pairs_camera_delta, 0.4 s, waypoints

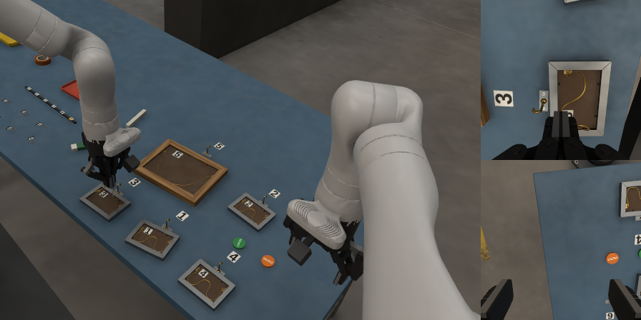R 129 169 723, -11 73 67, -72 -53 46, 85. L -306 43 1000, -11 73 67, -58 51 -64, 0. Camera 807, 11 -73 -67

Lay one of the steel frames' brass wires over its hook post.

L: position x=+7 y=-7 z=+11 rotation rx=-3.5 ry=-2.0 rz=+1.6 grip=+1
